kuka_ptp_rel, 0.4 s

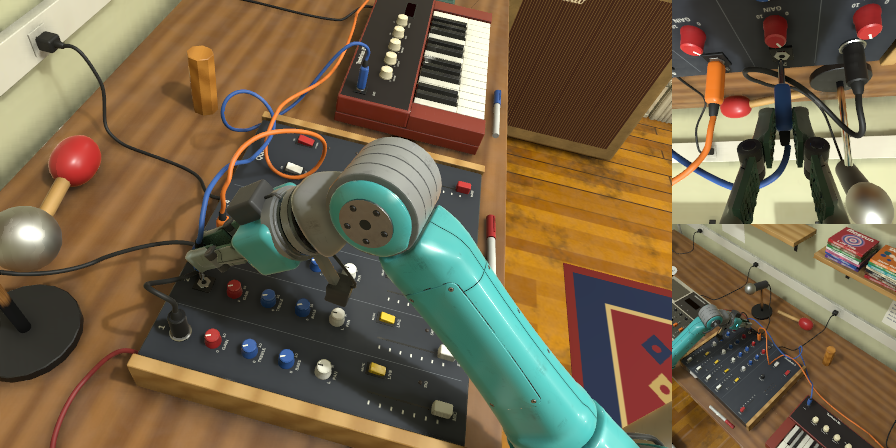R joints 20 19 107 10 -82 -12, 964 -193 132, 71 -7 -70, 9 100 0, 14. Camera 808 95 576, 6 -64 -77, -97 -23 12

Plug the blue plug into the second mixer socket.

PTP_REL {A1 0.01, A2 -1.21, A3 -1.41, A4 0.10, A5 2.57, A6 -0.49}
GRIP(0.0)
